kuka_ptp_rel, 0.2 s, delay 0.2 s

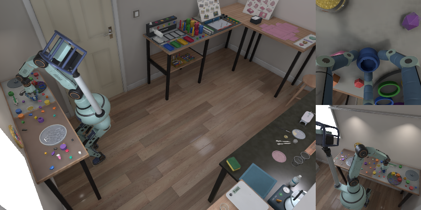R joints 45 11 115 11 46 37, 288 -290 24, 0 0 -100, 2 -100 0, 41, tips 0 -29 147, 25 14 147, -24 14 147. Torso joints 152. Base. Camera 248 1534 1411, -42 -56 -71, -80 60 1

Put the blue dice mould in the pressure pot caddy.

PTP_REL {A1 0.12, A2 -0.83, A3 -0.38, A4 -0.19, A5 1.17, A6 -0.34}
GRIP(24.4)
SET_thumb({thumb_x 0.0, thumb_y 1.0, thumb_z 0.2})
SET_index({index_x -1.1, index_y -1.0, index_z 0.2})
SET_middle({middle_x 1.1, middle_y -0.1, middle_z 0.1})
